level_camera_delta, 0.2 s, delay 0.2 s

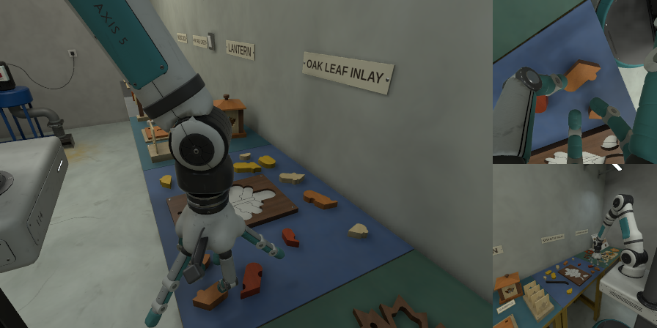R -56 380 309, 0 100 1, -53 -1 85, 40, tips 0 -28 147, 113 -37 129, 17 22 146, -16 23 147, -111 -36 131. Base. Camera 439, 0 48 88, 100 1 0

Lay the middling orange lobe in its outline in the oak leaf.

R500507499t500500500i500500500m500500500r499500499l499500499 B500500500
